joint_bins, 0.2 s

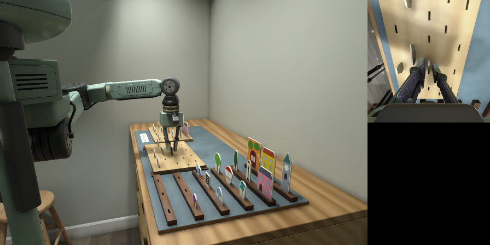R joints -48 99 82 111 79 95 71, 679 -65 62, 0 0 -100, 71 -70 -1, 16. Torso joints 618. Base. Camera -54 -545 369, 84 49 -23, 50 -87 -1

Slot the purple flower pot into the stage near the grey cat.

129 134 120 126 120 133 127 34 128 128 128 128
